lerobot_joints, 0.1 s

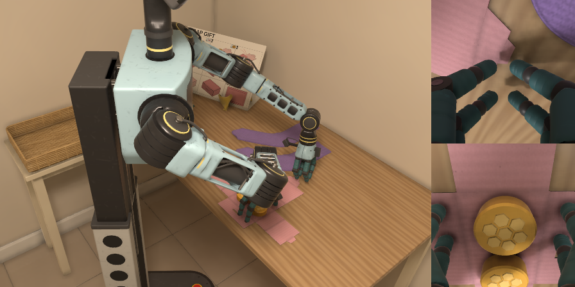R joints 56 -3 -108 69 -119 65 49, 346 70 14, 0 0 -100, -82 -57 0, 111, tips 18 -64 131, 19 64 131, -19 64 131, -19 -64 131. L joints 51 31 -76 55 79 -61 -105, 527 213 29, 0 -21 -98, 57 80 -18, 12, tips 19 14 131, 19 -14 131, -19 -13 131, -19 13 131. Torso joints 823. Base. Camera 140 -906 1032, 4 79 -61, 100 -4 3
{"right_j1.pos": 56.4, "right_j2.pos": -2.6, "right_j3.pos": -108.3, "right_j4.pos": 69.5, "right_j5.pos": -118.5, "right_j6.pos": 65.3, "right_j7.pos": 49.3, "right_grip.pos": 99, "right_thumb_x.pos": 18.5, "right_thumb_y.pos": -63.5, "right_thumb_z.pos": 130.6, "right_index_x.pos": 18.6, "right_index_y.pos": 63.8, "right_index_z.pos": 131.1, "right_middle_x.pos": -18.6, "right_middle_y.pos": 63.7, "right_middle_z.pos": 131.0, "right_ring_x.pos": -18.6, "right_ring_y.pos": -63.7, "right_ring_z.pos": 131.1, "left_j1.pos": 51.4, "left_j2.pos": 30.6, "left_j3.pos": -76.3, "left_j4.pos": 54.5, "left_j5.pos": 79.2, "left_j6.pos": -61.1, "left_j7.pos": -105.3, "left_grip.pos": 10, "left_thumb_x.pos": 18.8, "left_thumb_y.pos": 13.9, "left_thumb_z.pos": 131.3, "left_index_x.pos": 18.6, "left_index_y.pos": -13.9, "left_index_z.pos": 130.7, "left_middle_x.pos": -18.6, "left_middle_y.pos": -13.3, "left_middle_z.pos": 130.7, "left_ring_x.pos": -18.6, "left_ring_y.pos": 13.3, "left_ring_z.pos": 130.9, "t1.pos": 823.2, "forward.pos": 0.0, "left.pos": 0.0, "turn_left.pos": 0.0}

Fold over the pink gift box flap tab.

{"right_j1.pos": 55.8, "right_j2.pos": -3.0, "right_j3.pos": -108.6, "right_j4.pos": 68.3, "right_j5.pos": -118.5, "right_j6.pos": 64.7, "right_j7.pos": 48.8, "right_grip.pos": 96, "right_thumb_x.pos": 18.1, "right_thumb_y.pos": -62.6, "right_thumb_z.pos": 131.2, "right_index_x.pos": 18.6, "right_index_y.pos": 61.1, "right_index_z.pos": 132.0, "right_middle_x.pos": -18.6, "right_middle_y.pos": 62.0, "right_middle_z.pos": 131.7, "right_ring_x.pos": -18.6, "right_ring_y.pos": -63.2, "right_ring_z.pos": 130.8, "left_j1.pos": 50.9, "left_j2.pos": 29.3, "left_j3.pos": -76.3, "left_j4.pos": 52.1, "left_j5.pos": 79.1, "left_j6.pos": -60.0, "left_j7.pos": -106.5, "left_grip.pos": 10, "left_thumb_x.pos": 18.8, "left_thumb_y.pos": 14.1, "left_thumb_z.pos": 130.7, "left_index_x.pos": 18.6, "left_index_y.pos": -13.6, "left_index_z.pos": 130.7, "left_middle_x.pos": -18.6, "left_middle_y.pos": -13.6, "left_middle_z.pos": 130.8, "left_ring_x.pos": -18.6, "left_ring_y.pos": 13.6, "left_ring_z.pos": 130.9, "t1.pos": 822.7, "forward.pos": 0.0, "left.pos": -0.1, "turn_left.pos": 0.0}
